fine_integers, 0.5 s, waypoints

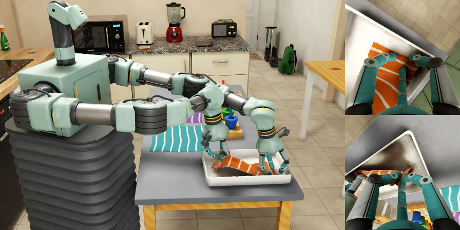R 537 138 81, 14 10 -98, -79 61 -5, 0, tips 0 -10 143, 2 4 141, -8 3 143. L 725 206 25, 22 9 -97, 97 -14 21, 32, tips 0 24 147, 21 -12 147, -21 -12 147. Base. Camera 799 -933 739, -35 84 -41, 93 37 -3
53708,13773,8076,-13119,26615,447,0,0,-1009,14346,181,442,14084,-774,252,14272,72513,20597,2489,22849,20071,3539,3227,0,2443,14710,2053,-1213,14683,-2086,-1215,14650,0,0,0

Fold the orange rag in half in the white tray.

54733,15899,12238,-12434,25765,1655,2563,0,1294,12819,-2040,-1160,11897,2090,-1219,11800,72518,20626,2450,22847,20073,3548,3272,0,2493,14673,2096,-1207,14691,-2170,-1229,14696,8,-14,-1
